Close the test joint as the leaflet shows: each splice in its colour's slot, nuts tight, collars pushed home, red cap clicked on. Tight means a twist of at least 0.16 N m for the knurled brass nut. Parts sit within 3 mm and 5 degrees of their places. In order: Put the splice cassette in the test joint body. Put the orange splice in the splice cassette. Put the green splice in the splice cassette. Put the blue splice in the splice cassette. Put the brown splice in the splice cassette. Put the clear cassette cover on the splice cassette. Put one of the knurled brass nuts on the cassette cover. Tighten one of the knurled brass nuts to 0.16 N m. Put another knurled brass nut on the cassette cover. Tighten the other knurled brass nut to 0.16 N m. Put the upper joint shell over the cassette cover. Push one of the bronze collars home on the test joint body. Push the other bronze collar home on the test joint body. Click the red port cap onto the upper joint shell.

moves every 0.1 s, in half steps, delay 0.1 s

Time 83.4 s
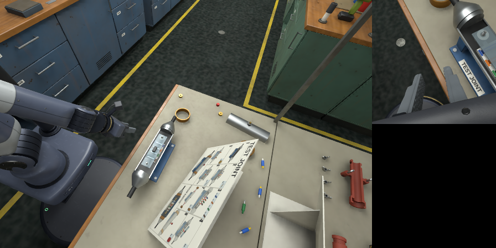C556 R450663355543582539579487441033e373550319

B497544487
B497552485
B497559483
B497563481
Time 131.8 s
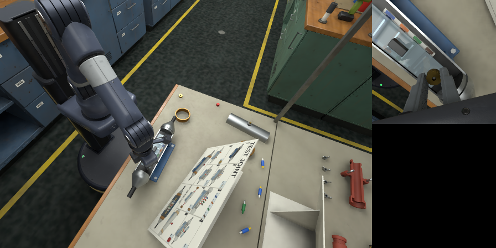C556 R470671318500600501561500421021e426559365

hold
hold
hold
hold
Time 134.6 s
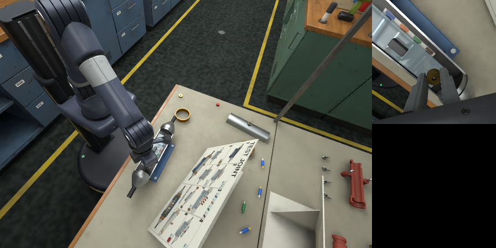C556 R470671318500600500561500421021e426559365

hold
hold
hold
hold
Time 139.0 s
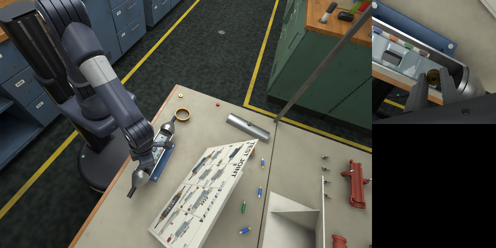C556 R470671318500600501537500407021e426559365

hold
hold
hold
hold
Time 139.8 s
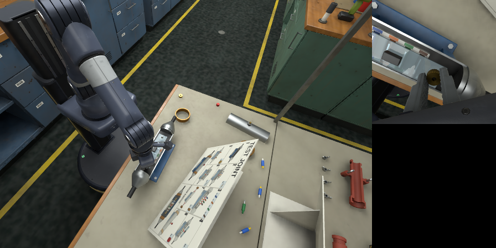C556 R470671318500600501537501407021e426559365

hold
hold
hold
hold
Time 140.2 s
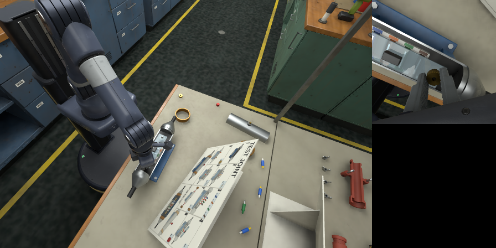C556 R470671318500600501537501407021e426559365

hold
hold
hold
hold
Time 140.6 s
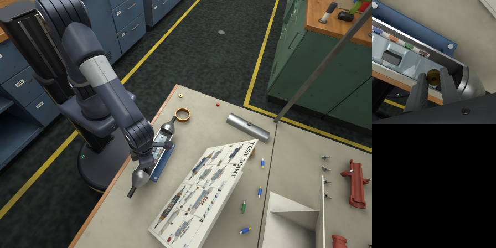C556 R470671318500600501537501407021e426559365

hold
hold
hold
hold
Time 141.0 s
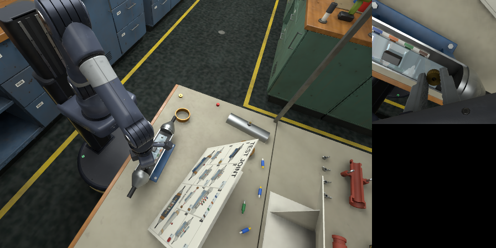C556 R470671318500600501537501407021e426559365

hold
hold
hold
R498498500500524500500
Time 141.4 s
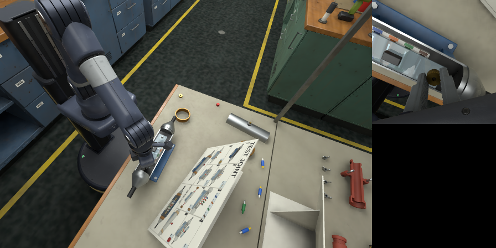C556 R470671318500600501537501407021e426559365

R498498500500544500500
R498498500500534500500
hold
hold
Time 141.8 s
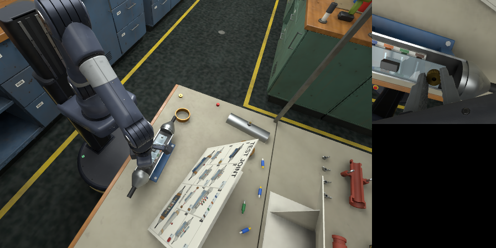C556 R470671318500600501518501402021e426559365

hold
hold
hold
hold
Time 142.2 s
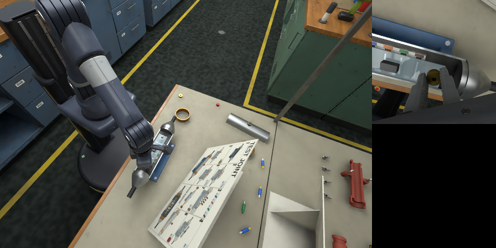C556 R470671318500600501517501401021e426559365

hold
R498498500500524500500
R498498500500544500500
R498498500500536500500
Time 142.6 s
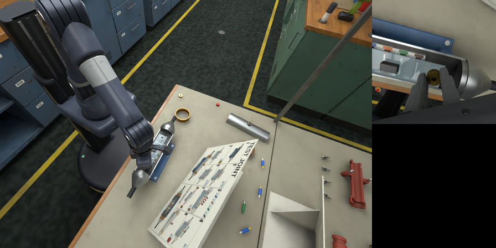C556 R470671318500600500506500400021e426559365

hold
hold
hold
hold
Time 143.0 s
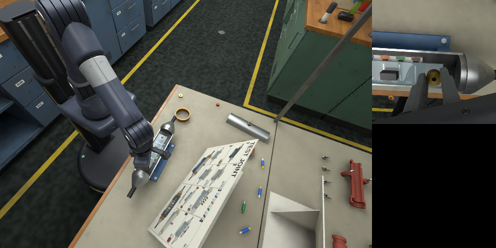C556 R470672318500600500496500400022e426559365

hold
hold
hold
hold
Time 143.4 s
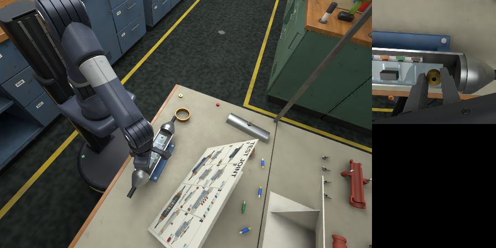C556 R470672318500600500496500400022e426559365

hold
hold
hold
hold
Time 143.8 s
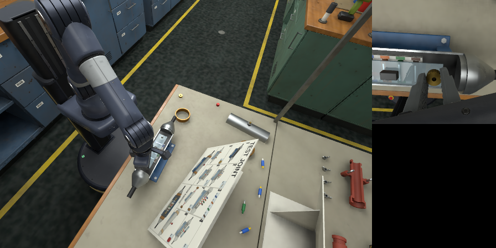C556 R470672318500600500496500400022e426559365

hold
hold
hold
hold
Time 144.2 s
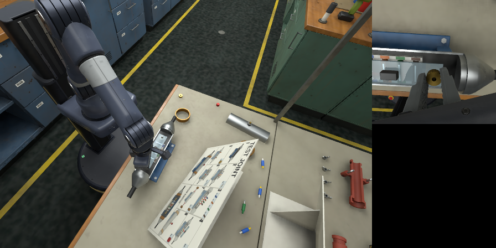C556 R470672318500600500496500400021e426559365

hold
hold
hold
hold
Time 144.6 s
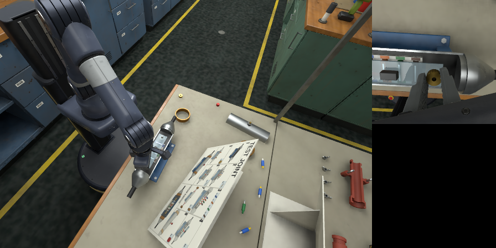C556 R470672318500600500496500400021e426559365

hold
hold
hold
hold
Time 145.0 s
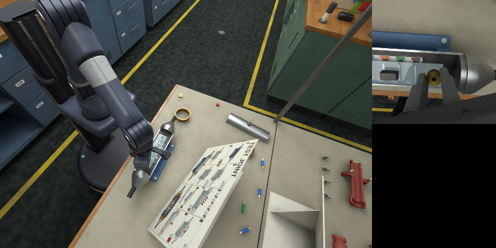C556 R470672318500600500496500400021e426559365

hold
hold
hold
hold
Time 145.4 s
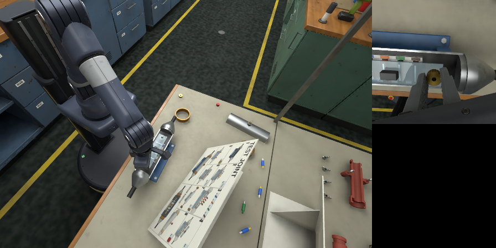C556 R470672318500600500496500400021e426559365

hold
hold
hold
hold
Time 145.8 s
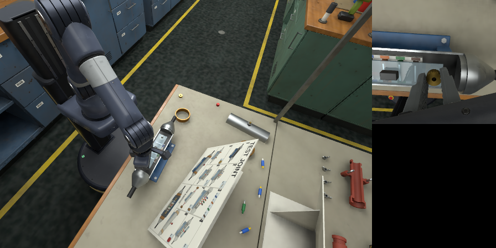C556 R470672318500600500496500400021e426559365

hold
hold
hold
hold
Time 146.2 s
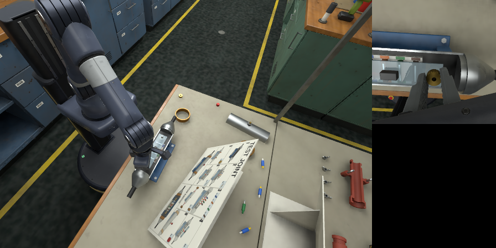C556 R470672318500600500496500400021e426559365

hold
hold
hold
hold
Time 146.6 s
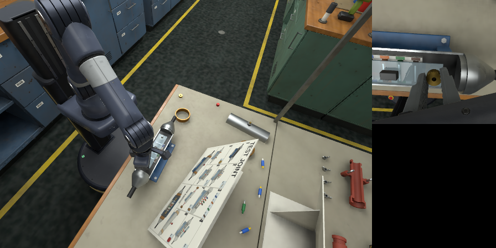C556 R470672318500600500496500400021e426559365

hold
hold
hold
hold
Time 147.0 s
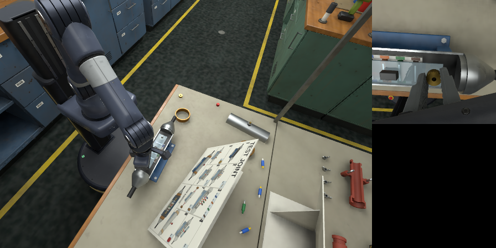C556 R470672318500600500496500400021e426559365

hold
hold
hold
hold
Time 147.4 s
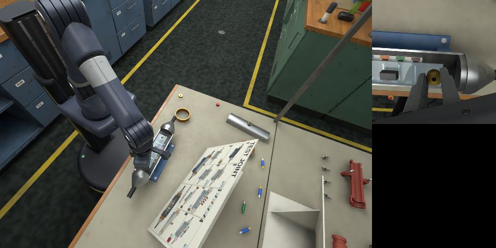C556 R470672318500600500496500400021e426559365

hold
hold
hold
hold
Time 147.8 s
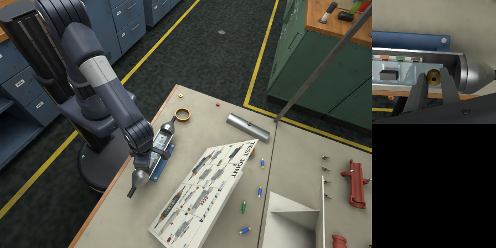C556 R470672318500600500496500400021e426559365

hold
hold
hold
hold
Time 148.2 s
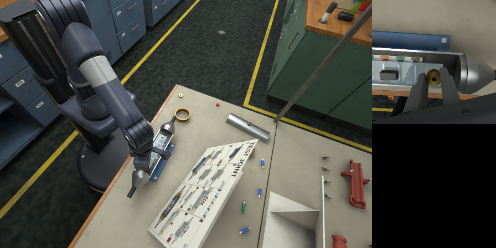C556 R470672318500600501496501400021e426559365

hold
hold
hold
hold
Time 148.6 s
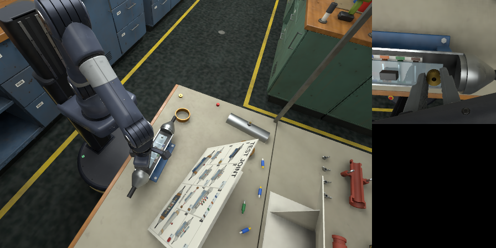C556 R470672318500600500496500400021e426559365

hold
hold
hold
hold
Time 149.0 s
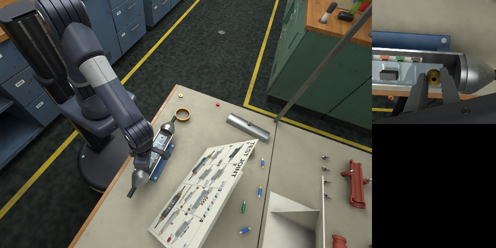C556 R470672318500600500496500400021e426559365

hold
hold
hold
hold
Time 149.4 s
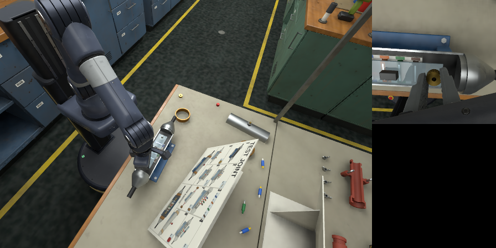C556 R470672318500600500496500400021e426559365

hold
hold
hold
hold
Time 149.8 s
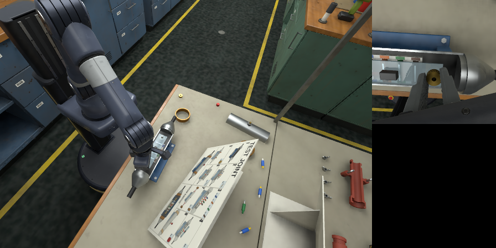C556 R470672318500600500496500400021e426559365

hold
hold
hold
hold
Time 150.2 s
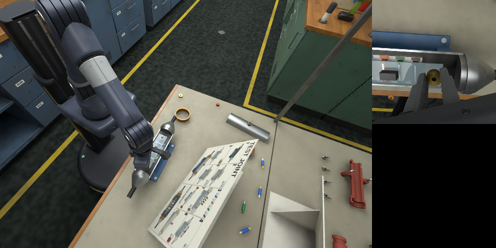C556 R470672318500600500496500400021e426559365

hold
hold
hold
hold
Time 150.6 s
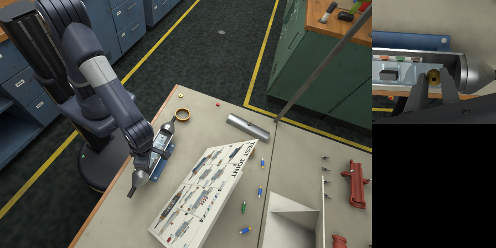C556 R470672318500600500496500400021e426559365

hold
hold
hold
hold
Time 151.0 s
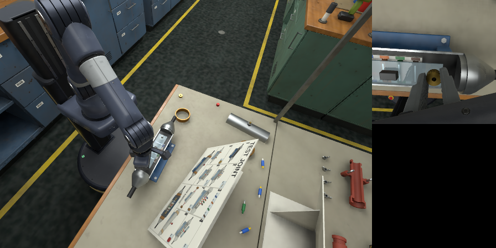C556 R470672318500600500496500400021e426559365

hold
hold
hold
hold
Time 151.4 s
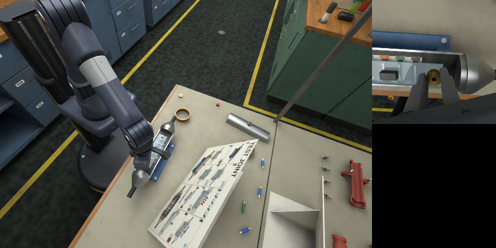C556 R470672318500600500496500400021e426559365

hold
hold
hold
hold
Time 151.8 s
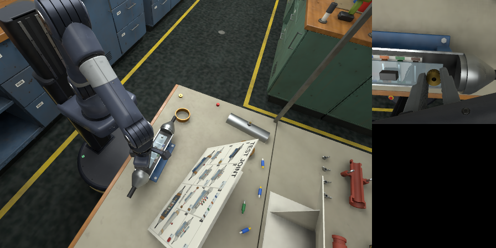C556 R470672318500600500496500400021e426559365

hold
hold
hold
hold
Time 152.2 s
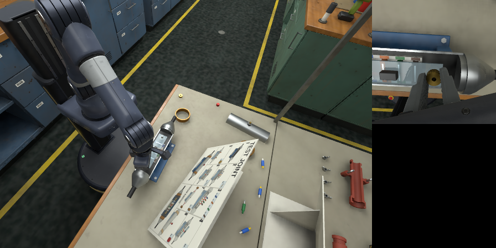C556 R470672318500600500496500400021e426559365

hold
hold
hold
hold
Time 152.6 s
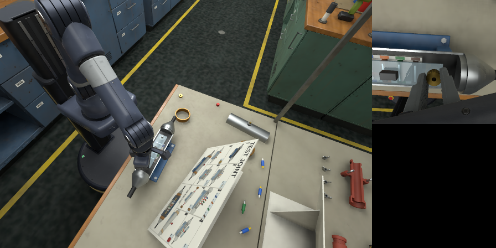C556 R470672318500600500496500400021e426559365

hold
hold
hold
hold
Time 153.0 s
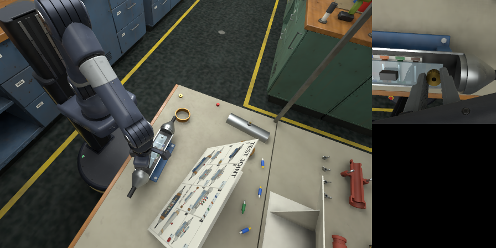C556 R470672318500600501496501400021e426559365

hold
hold
hold
hold
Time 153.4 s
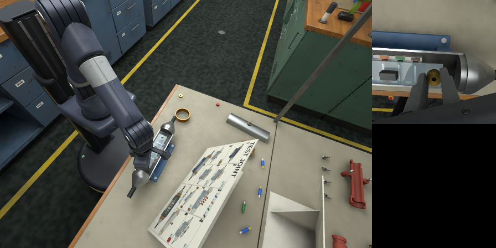C556 R470672318500600500496500400021e426559365

hold
hold
hold
hold
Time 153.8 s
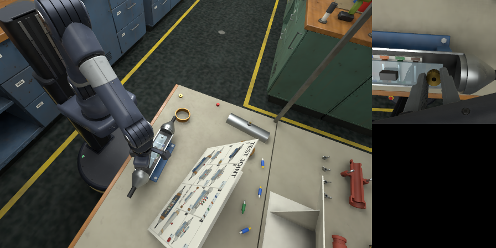C556 R470672318500600500496500400021e426559365

hold
hold
hold
hold
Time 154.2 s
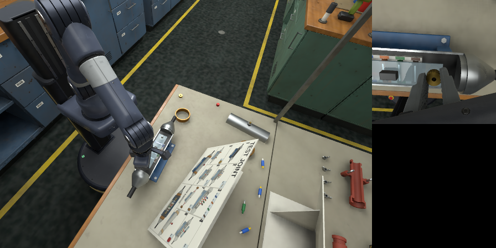C556 R470672318500600500496500400021e426559365

hold
hold
hold
hold
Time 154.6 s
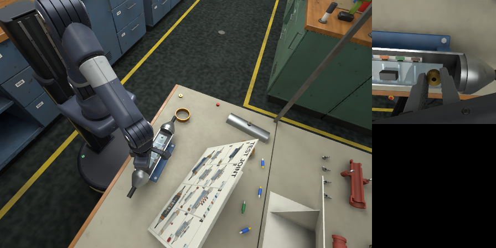C556 R470672318500600500496500400021e426559365

hold
hold
hold
hold
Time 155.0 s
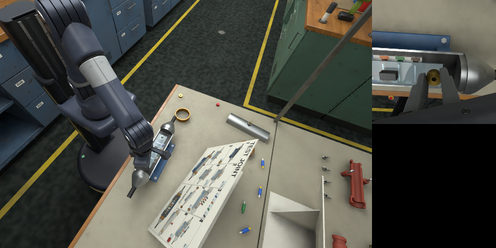C556 R470672318500600500496500400021e426559365

hold
hold
hold
hold
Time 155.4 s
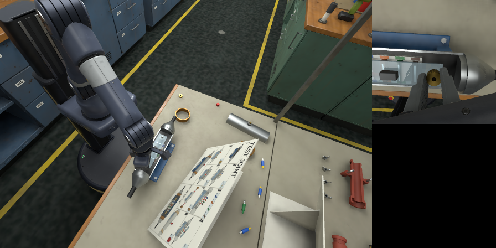C556 R470672318500600500496500400021e426559365

hold
hold
hold
hold
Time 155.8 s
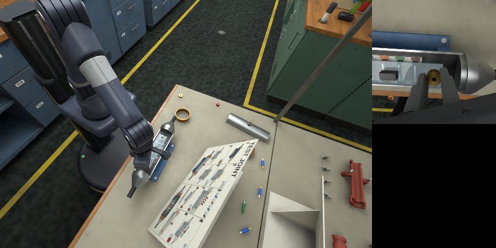C556 R470672318500600500496500400021e426559365

hold
hold
hold
hold
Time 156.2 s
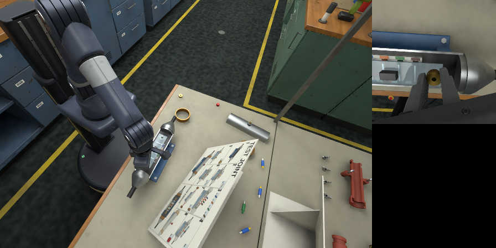C556 R470672318500600500496500400021e426559365

hold
hold
hold
hold
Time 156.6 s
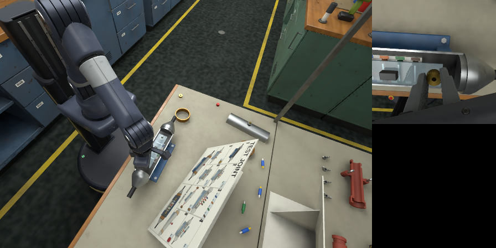C556 R470672318500600500496500400021e426559365

hold
hold
hold
hold
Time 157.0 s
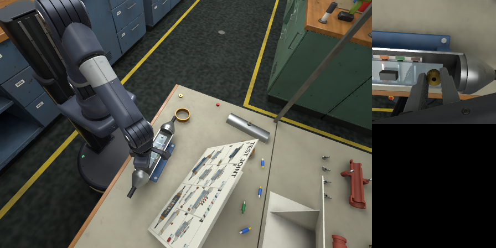C556 R470672318500600500496500400021e426559365

hold
hold
hold
R500496500500500500510
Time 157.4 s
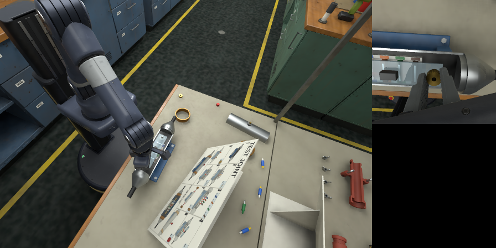C556 R470672318500600501496501400021e426559365

R500496500500500500507
hold
hold
R498500500500496500500
